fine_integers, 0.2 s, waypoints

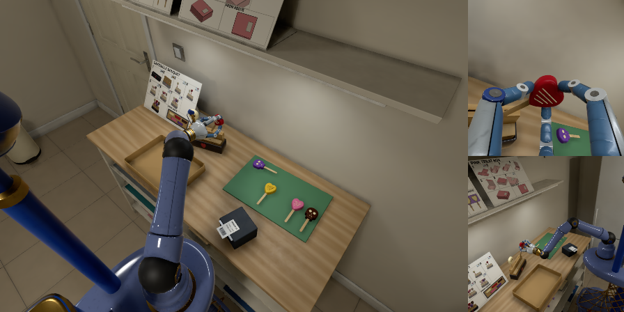R 671 385 224, 99 -8 -9, -8 -100 3, 44, tips 0 -30 146, 27 16 146, -25 15 146. Base. Camera 12 -321 1026, 50 46 -74, 67 -74 -1
67112,38512,22397,22704,-600,20661,4415,0,-2990,14600,2686,1572,14639,-2504,1504,14645,0,0,0

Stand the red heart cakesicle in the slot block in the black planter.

67326,43265,23613,21492,4040,21322,2995,0,-2092,14311,1196,834,14131,-1045,764,14125,0,-50,0
